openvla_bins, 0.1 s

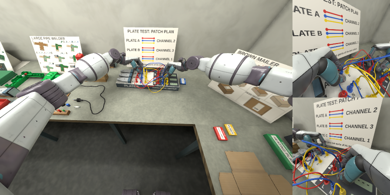R 138 -171 782, -58 61 55, -15 -74 65, 8, tips 21 37 153, 23 78 155, 9 54 89. L -37 -227 829, 61 68 41, -43 72 -55, 8, tips 22 -38 154, 23 -79 155, 9 -54 92. Base. Camera 1352, 0 -63 -78

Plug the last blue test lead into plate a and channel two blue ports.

128 127 127 128 128 128 17 128 129 128 128 128 128 128 128 130 128 127 127 128 128 128 20 128 128 128 128 127 128 128 128 128 128 128 128
